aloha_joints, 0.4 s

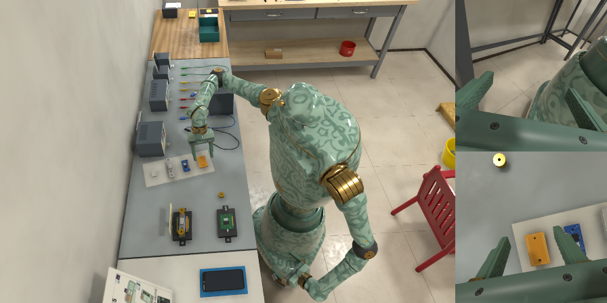R joints 86 72 -72 126 -109 89 -54, 423 -241 939, 8 37 -93, 98 -17 2, 66. L joints -10 30 -13 67 141 -80 73, 238 224 565, 21 -91 -34, -96 -25 7, 110. Torso joints 253. Base. Camera 724 615 2029, -29 -58 -76, -90 44 1
[-0.174, 0.526, -0.224, 1.165, 2.457, -1.399, 1.268, 1.00, 1.494, 1.261, -1.255, 2.206, -1.907, 1.558, -0.944, 0.60, 0.253, 0.000, 0.000, 0.000]

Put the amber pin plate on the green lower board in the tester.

[-0.174, 0.526, -0.224, 1.166, 2.457, -1.398, 1.268, 1.00, 1.448, 1.328, -1.268, 2.165, -1.860, 1.526, -1.065, 0.60, 0.253, 0.000, 0.000, 0.000]
